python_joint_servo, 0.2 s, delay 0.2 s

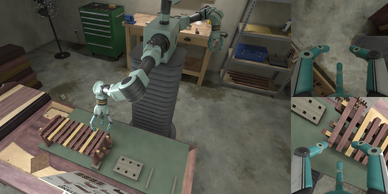R joints 92 83 120 120 -27 -92 -7, -146 -588 188, 8 -38 -92, -100 -3 -7, 70, tips 0 -43 147, 37 21 147, -37 22 146. L joints 101 59 -81 137 -123 113 -57, 385 239 425, 26 -5 -97, -14 -99 2, 59, tips 0 37 146, 33 -19 147, -33 -19 147. Torso joints 484. Base. Camera 293 -1054 969, -25 70 -67, 93 36 3
right.servo_j([1.610, 1.441, 2.103, 2.097, -0.468, -1.611, -0.124])
right.gripper.move(0.070)
right.move_thumb(0.000, -0.043, 0.147)
right.move_index(0.037, 0.021, 0.147)
right.move_middle(-0.037, 0.022, 0.146)
left.servo_j([1.765, 1.037, -1.413, 2.398, -2.155, 1.970, -0.987])
left.gripper.move(0.059)
left.move_thumb(0.000, 0.037, 0.146)
left.move_index(0.033, -0.019, 0.147)
left.move_middle(-0.033, -0.019, 0.147)
torso.move(0.484)
base.move(0.000, 0.000, 0.000)

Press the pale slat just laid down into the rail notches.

right.servo_j([1.618, 1.016, 2.057, 2.202, -0.708, -1.409, 0.195])
right.move_thumb(0.000, -0.043, 0.146)
right.move_index(0.038, 0.021, 0.147)
right.move_middle(-0.037, 0.021, 0.146)
left.servo_j([1.760, 1.040, -1.414, 2.404, -2.158, 1.967, -0.982])
left.gripper.move(0.060)
left.move_thumb(0.000, 0.038, 0.146)
torso.move(0.486)
